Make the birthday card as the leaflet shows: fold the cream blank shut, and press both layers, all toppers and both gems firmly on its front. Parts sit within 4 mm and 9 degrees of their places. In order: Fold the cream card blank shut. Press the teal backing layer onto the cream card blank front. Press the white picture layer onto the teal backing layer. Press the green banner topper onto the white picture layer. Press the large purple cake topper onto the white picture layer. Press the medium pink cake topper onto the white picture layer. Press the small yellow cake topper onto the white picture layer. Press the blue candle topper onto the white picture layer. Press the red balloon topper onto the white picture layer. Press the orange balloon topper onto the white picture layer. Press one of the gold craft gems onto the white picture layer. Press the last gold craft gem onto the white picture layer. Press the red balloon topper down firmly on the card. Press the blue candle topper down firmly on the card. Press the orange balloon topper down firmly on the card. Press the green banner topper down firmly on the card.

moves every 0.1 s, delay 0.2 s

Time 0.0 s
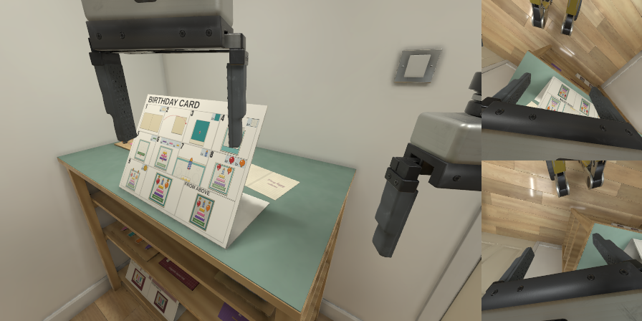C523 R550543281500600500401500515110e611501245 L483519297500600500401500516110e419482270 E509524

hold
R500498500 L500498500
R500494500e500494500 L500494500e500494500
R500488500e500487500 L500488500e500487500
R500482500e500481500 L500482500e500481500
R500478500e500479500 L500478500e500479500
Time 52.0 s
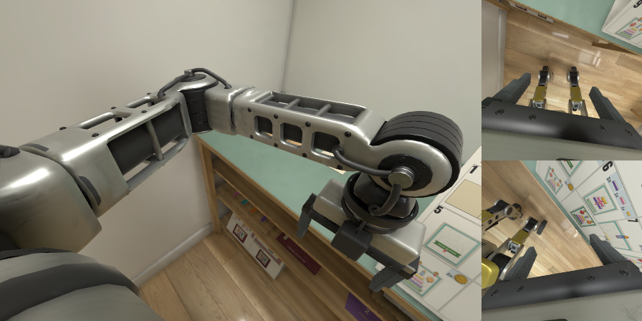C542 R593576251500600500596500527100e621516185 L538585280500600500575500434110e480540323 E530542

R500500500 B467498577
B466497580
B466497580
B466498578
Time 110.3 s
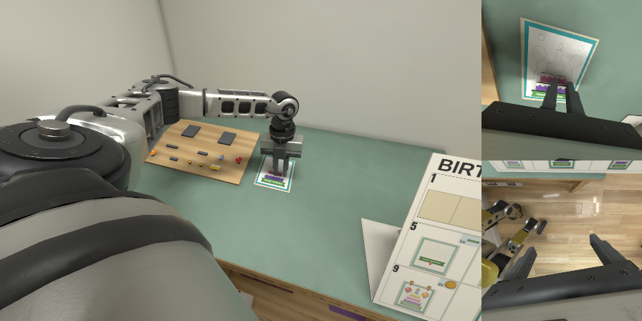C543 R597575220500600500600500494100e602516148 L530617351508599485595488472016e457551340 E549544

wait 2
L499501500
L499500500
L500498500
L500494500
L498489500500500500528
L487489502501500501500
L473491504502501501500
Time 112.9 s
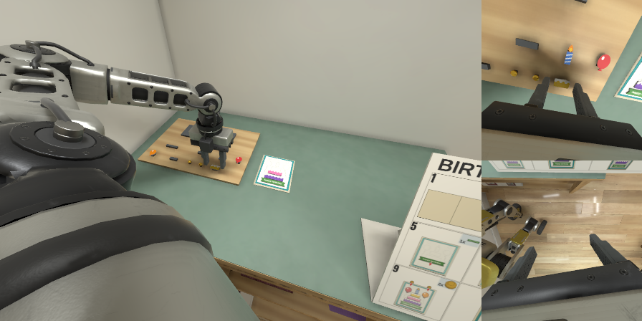C543 R597575220500600500600500494100e602516148 L479612357500600499595500470044e419533326 E549544

L500507501
hold
L500501500
L501501500500500500479
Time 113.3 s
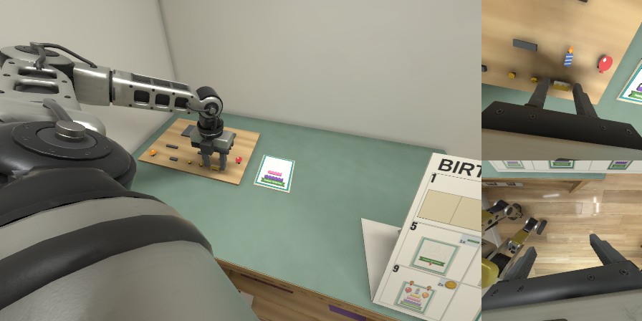C543 R597575220500600500600500494100e602516148 L479615357500600500595500470044e419534326 E549544

hold
L500500500
hold
L500498500
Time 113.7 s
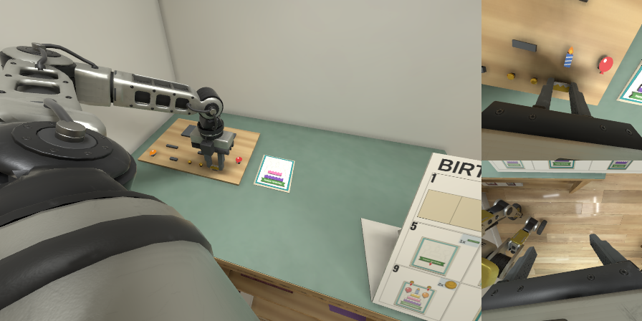C543 R597575220500600500600500494100e602516148 L479615357500600500595500470029e419534327 E549544

L500492500500500500492
L503485500
L513483500
L525486501
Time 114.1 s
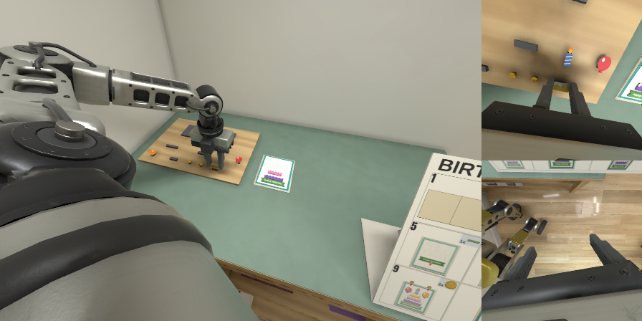C543 R597575220500600500600500494100e602516148 L480612357500600500595500470029e419533326 E549544

L540493502
L551499502
L556501502e546519522
L556501503
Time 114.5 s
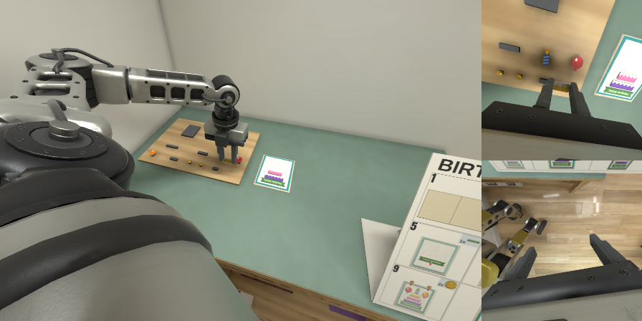C543 R597575220500600500600500494100e602516148 L498608358500600500595500470029e429540333 E549544

L556501503
L555504502
L545508501
L532513501
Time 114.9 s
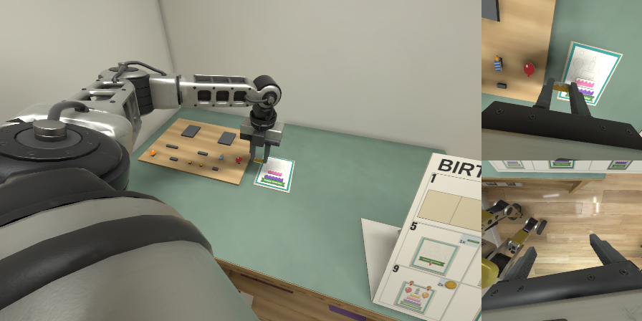C543 R597575220500600500600500494100e602516148 L519609359499600500595501470029e451546339 E549544

L517516501
L506516500
L500510500
hold
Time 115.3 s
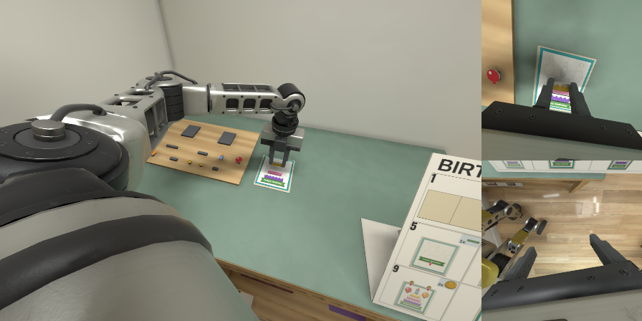C543 R597575220500600500600500494100e602516148 L528616359500600500595501470029e460550340 E549544

hold
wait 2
L499502500
L499503500
L499505500
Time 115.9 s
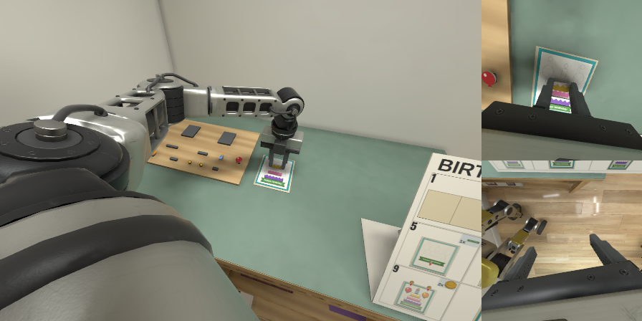C543 R597575220500600500600500494100e602516148 L528616359500600500595500470029e459551340 E549544

L500505500500500500510
L500503500500500500506
hold
hold
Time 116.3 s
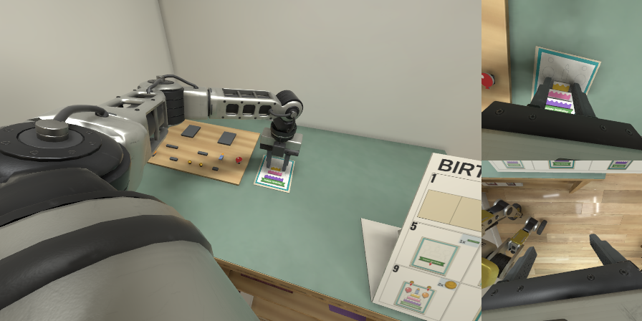C543 R597575220500600500600500494100e602516148 L528618359500600500595501470039e460551340 E549544

hold
L500496500
L501492499499500499481
L504492496495499497500
L506495493492499496500
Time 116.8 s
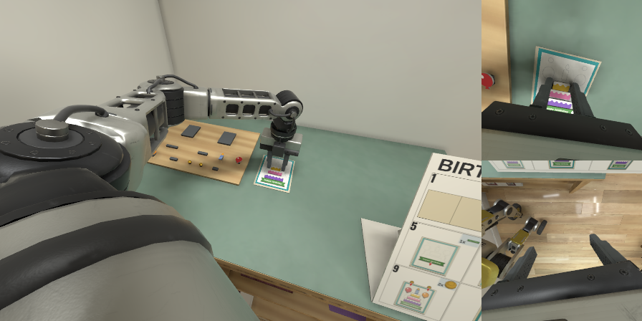C543 R597575220500600500600500494100e602516148 L528617359500600500595500470021e459551340 E549544

L506498492490500495500
L506499493491500495500
L504502495494500497500
L502505497
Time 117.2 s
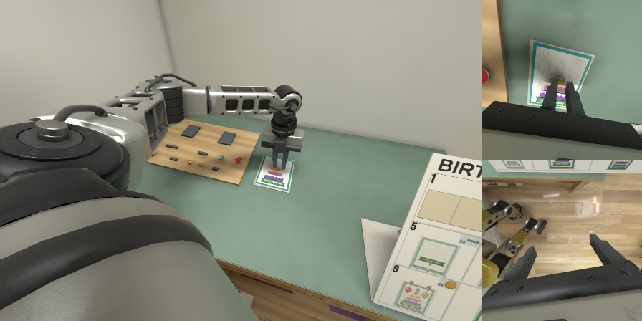C543 R597575220500600500600500494100e602516148 L530615356507599487595490472016e459551340 E549544

L501505499
L500503500
L500502500
hold
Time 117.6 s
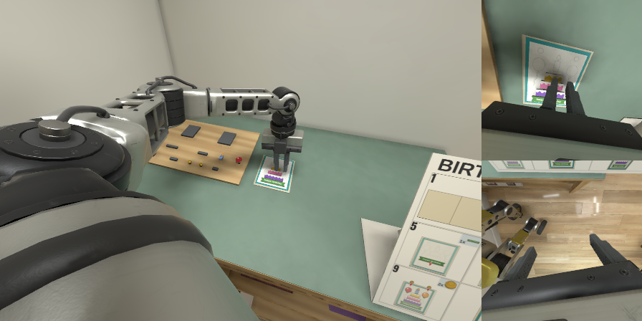C543 R597575220500600500600500494100e602516148 L531616355508599485595488472016e459552339 E549544

L500501500
L500501500
hold
L500502500
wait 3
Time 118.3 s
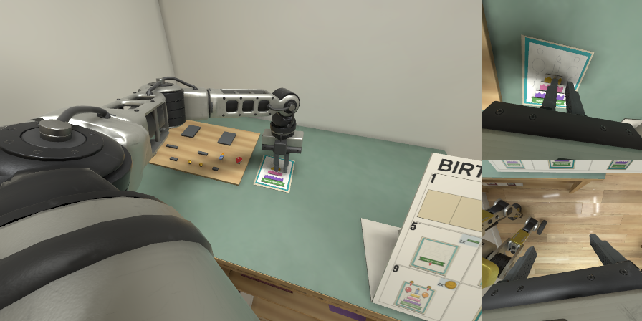C543 R597576220500600500600500494100e602516148 L531617355508599485595488472016e460552339 E549544

L500501500
L500500500
L500499500
L500498500
L500493500
L498489501500500500508
L488489504501500500500
L475492508502500501500
L461492513503500502500
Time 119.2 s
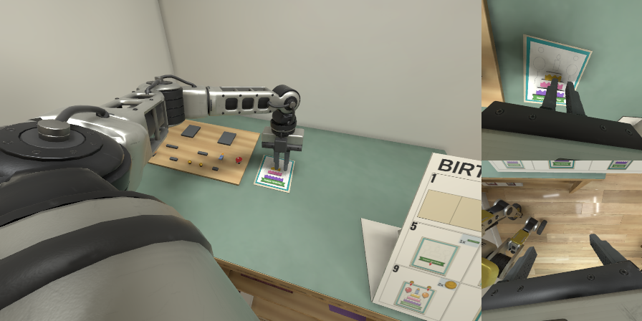C543 R597576220500600500600500494100e602516148 L529613356508599486595488472024e457550340 E549544

L453492514504500502500
L449492514505500502500
L449493513505500502500
L449495514504500503500
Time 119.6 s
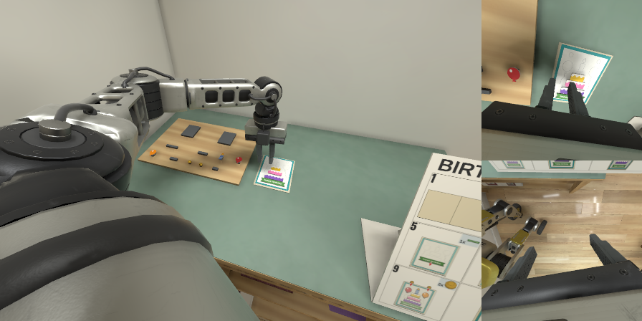C543 R597575220500600500600500494100e602516148 L513610361505599491595492471024e442545337 E549544

L450498513504500503500
L455500513504501503500
L463503512504501502500
L478508508
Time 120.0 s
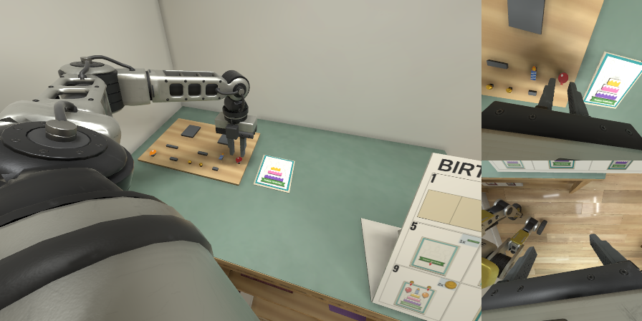C543 R597575220500600500600500494100e602516148 L492608366502600498596497471024e428539332 E549544

L490512503
L497509501
L499504500500500501500
hold
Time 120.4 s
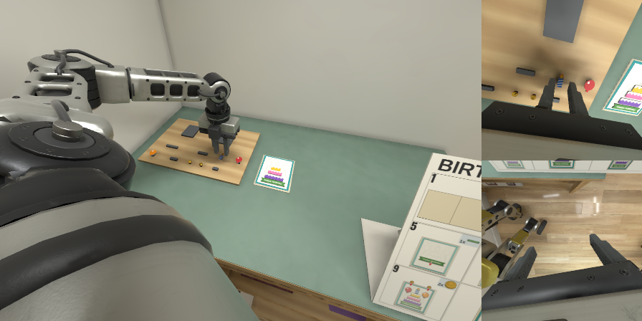C543 R597575220500600500600500494100e602516148 L483612369501600500595499470024e425538330 E549544

hold
L501504500
L501508500500499500500
L500507500
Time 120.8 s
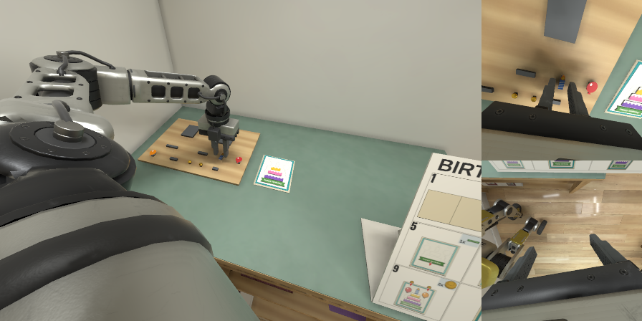C543 R597575220500600500600500494100e602516148 L483613369500600500595500470024e425538331 E549544

L500503500
L500501500
L500500500500500500482
hold
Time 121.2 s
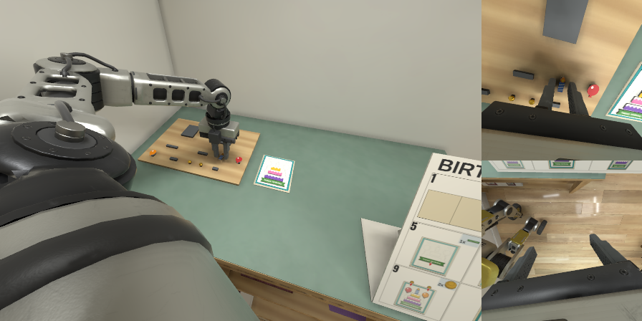C543 R597575220500600500600500494100e602516148 L483615369500600500596500471024e426539331 E549544

hold
hold
L500499500500500499497
L500493500500500500497
L502486500
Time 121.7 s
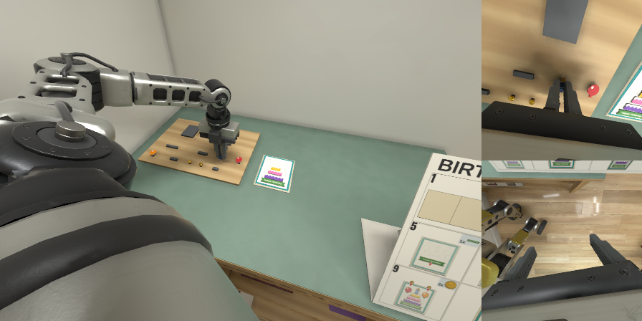C543 R597575220500600500600500494100e602516148 L483615369500600500596500471009e426538331 E549544

L512483499500500500500
L524485497
L539492496
L549499496e536514516
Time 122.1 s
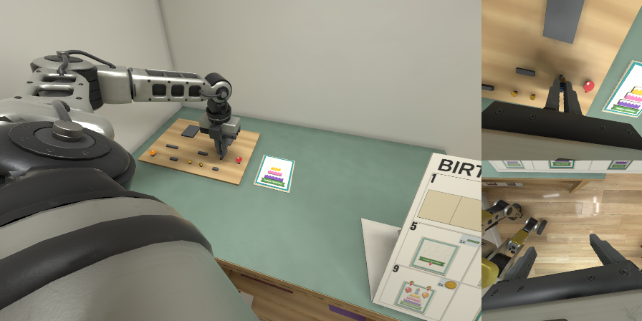C543 R597575220500600500600500494100e602516148 L488609368500600500596500471009e428539332 E549544

L554502495e542513516
L554501495
L554502494
L552503495
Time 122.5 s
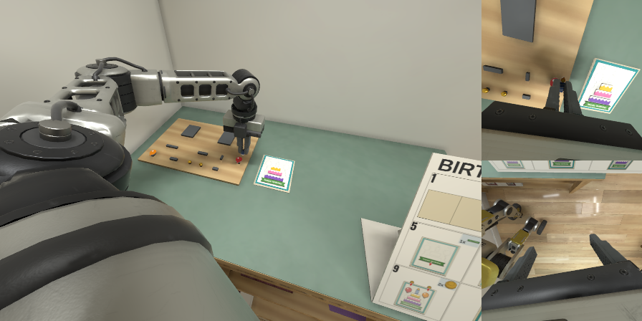C543 R597575220500600500600500494100e602516148 L507608367500600500596500471009e444545338 E549544

L543508496
L531513497
L516516498
L505515499
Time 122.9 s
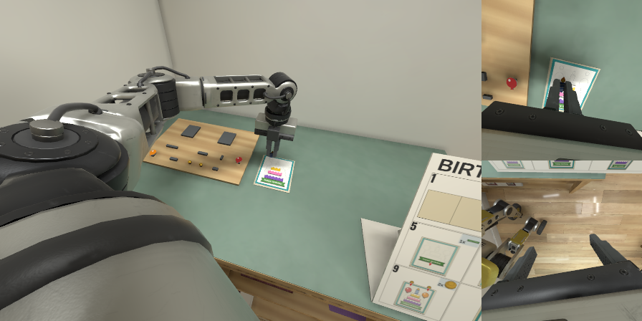C543 R597576220500600500600500494100e602516148 L527611365500600500596500471009e461549340 E549544

L500510500
hold
hold
hold
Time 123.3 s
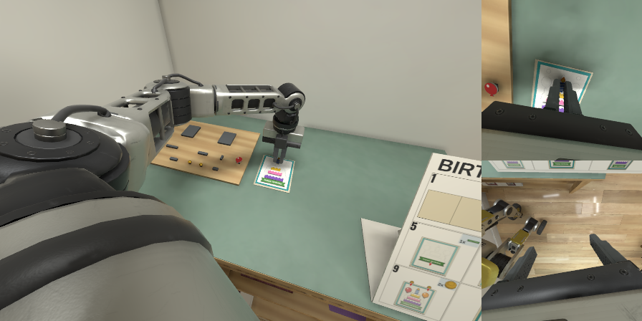C543 R597575220500600500600500494100e602516148 L530616365500600500596500471009e463551340 E549544

L499501500500501500500
L499503500
L500505500
L500505500500500500510
L500503499500500500506
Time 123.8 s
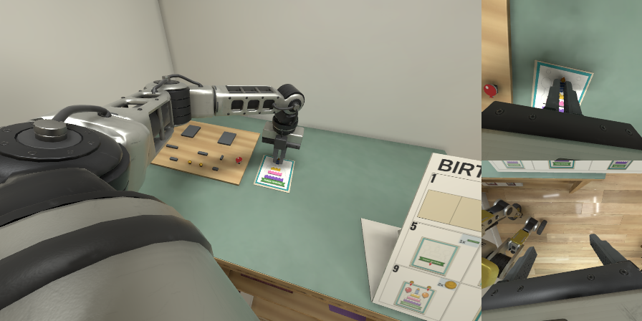C543 R597576220500600500600500494100e602516148 L530617365500600500595500470009e463552340 E549544

hold
L500500500
hold
hold
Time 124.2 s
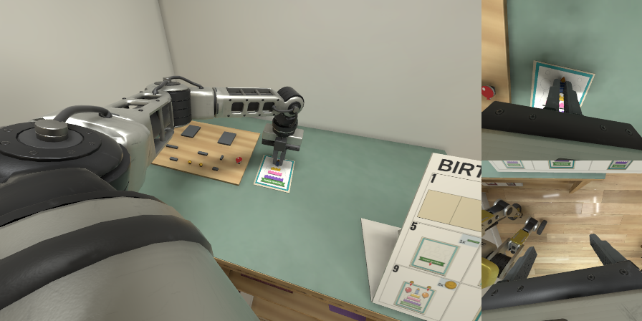C543 R597576220500600500600500494100e602516148 L530618364500600500595500470009e463552340 E549544

L500499500
L500495500
L501492500499500500500
L504493497495500498500
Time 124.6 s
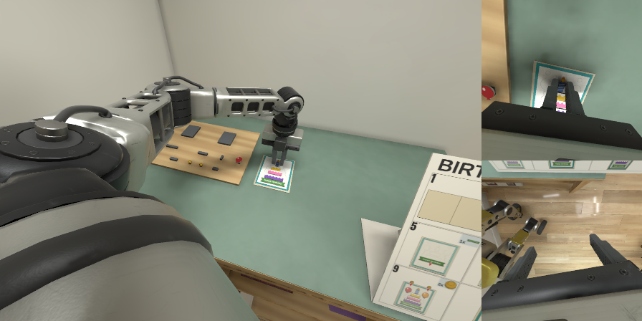C543 R597576220500600500600500494100e602516148 L530618365500600500595500470015e463552340 E549544

L506496494492500496500
L507498493490499495500
L507498494491499495500
L505502496494499497500
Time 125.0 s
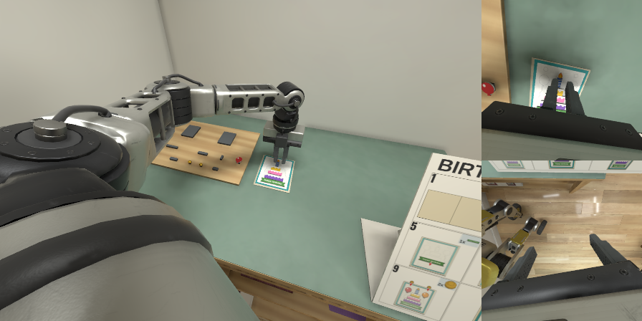C543 R597576220500600500600500494100e602516148 L531615363504600492595494470015e463552340 E549544

L502506498
L500505499
L500503499
hold
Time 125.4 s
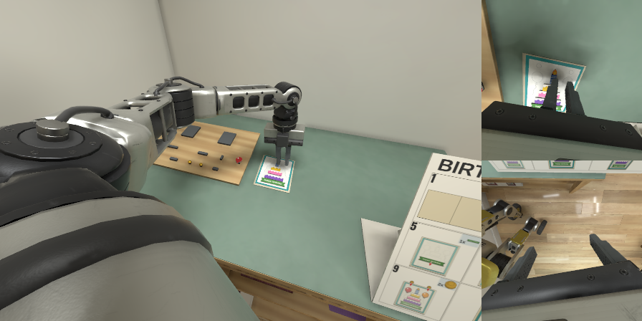C543 R597576220500600500600500494100e602516148 L533616362508599485595488472015e464553339 E549544

L500501500
hold
L500501500
hold
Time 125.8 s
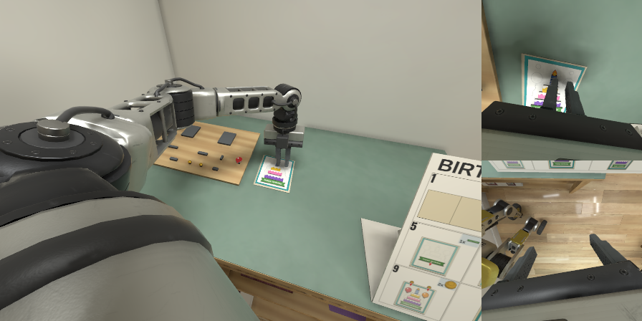C543 R597576220500600500600500494100e602516148 L533617361508599485595488472015e464553339 E549544

L500501500
L500502500
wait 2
L500501500
L500500500
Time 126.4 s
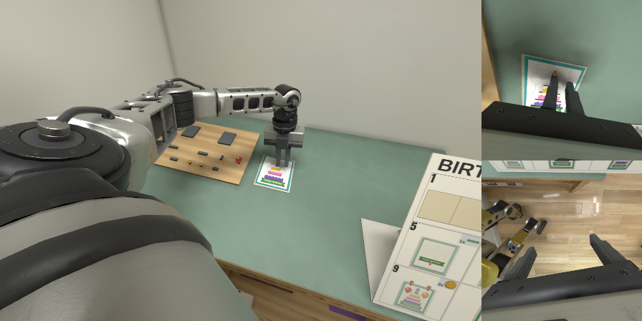C543 R597576220500600500600500494100e602516148 L533617361508599485595488472015e464553339 E549544

L500499500
L500498500
L500493500
L498488500500500500520
L488489502501501500500
L475493504503501501500
L463494505504500502500
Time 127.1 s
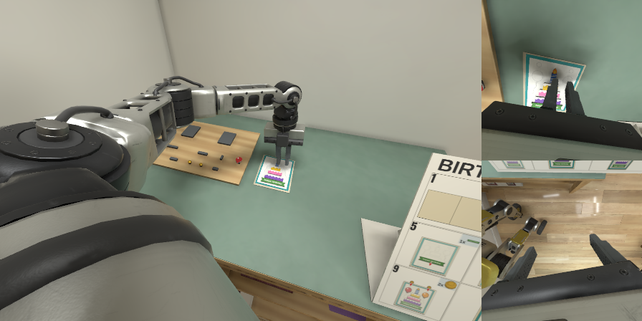C543 R597576220500600500600500494100e602516148 L532614361508599485595488472029e462551340 E549544

L455492506505500503500
L452491507506501504500
L452493508507501504500
L458496508506500503500
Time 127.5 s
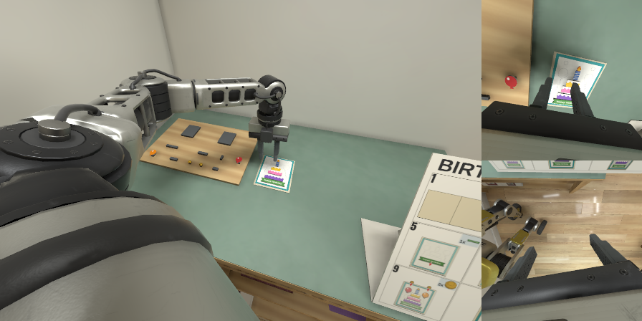C543 R597576220500600500600500494100e602516148 L513610364504600493595495470035e446547338 E549544

L465500506504500502500
L478507504
L491512502
L498509500
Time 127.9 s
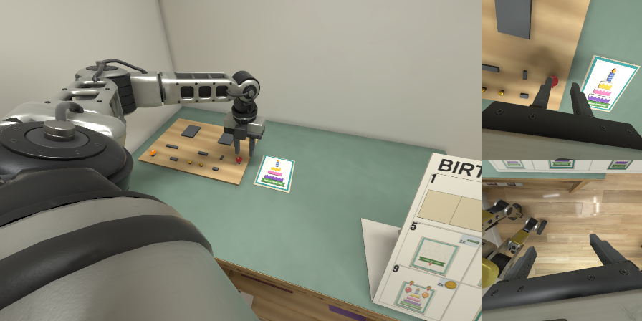C543 R597576220500600500600500494100e602516148 L499609366501600500595499470035e435542335 E549544

L500503500
hold
L500500500
hold
L500504500
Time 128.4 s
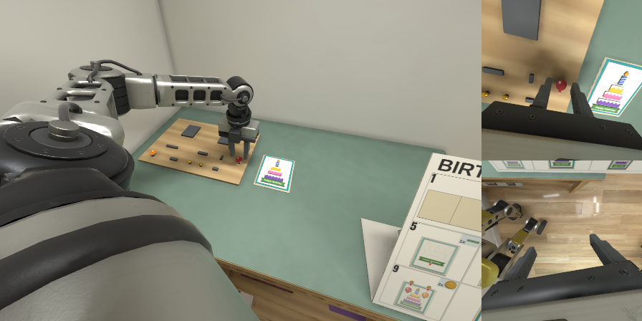C543 R597576220500600500600500494100e602516148 L498612367500600500595499470035e435543335 E549544

L500508499500499501500
L500507499
L500504500
hold
hold
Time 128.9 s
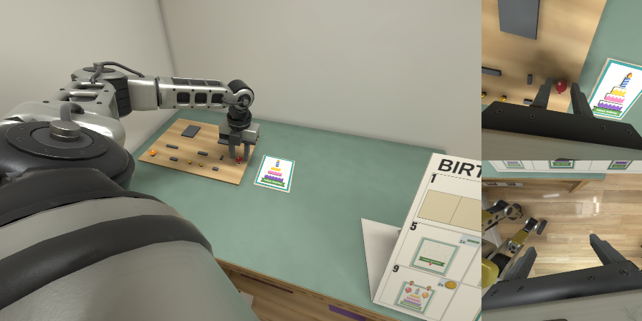C543 R597576220500600500600500494100e602516148 L498615366500600500596500471035e435544335 E549544

L501500500500500500478
hold
L500500500
hold
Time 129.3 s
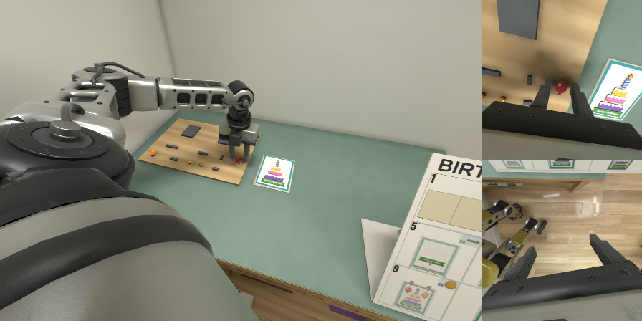C543 R597576220500600500600500494100e602516148 L498615366499600500596500470020e435544335 E549544

L500499500
L500492500500500500493
L503485500
L513483500
L526486499
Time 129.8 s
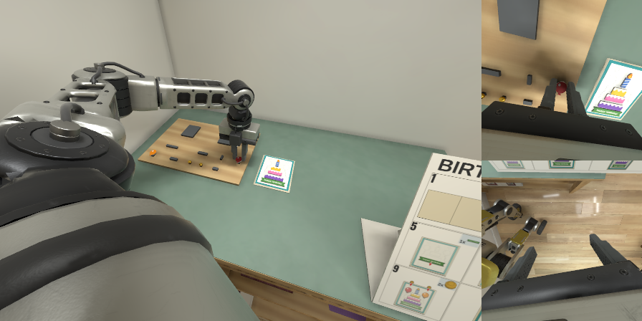C543 R597576220500600500600500494100e602516148 L498613367500600500596500471019e435543335 E549544

L540494499
L548501500e541510510
L543509499
L532514499
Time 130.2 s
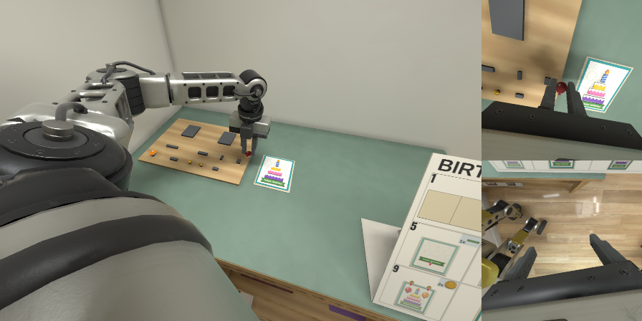C543 R597575220500600500600500494100e602516148 L511608366500600499596500470019e448547339 E549544

L517517500
L506516500
L501510500
L500503500
